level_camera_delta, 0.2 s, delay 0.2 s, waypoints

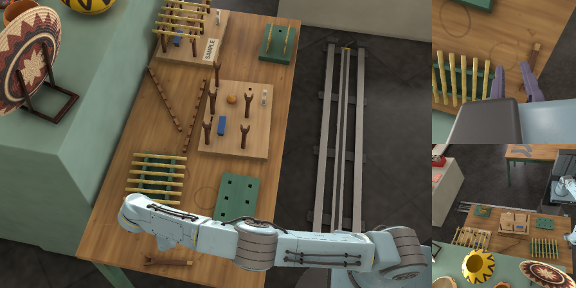R -130 1180 437, 41 90 11, 28 -1 -96, 26. Base. Camera 1294, 0 85 53, 100 0 0

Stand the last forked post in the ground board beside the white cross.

R486555443501538491500 B500500500
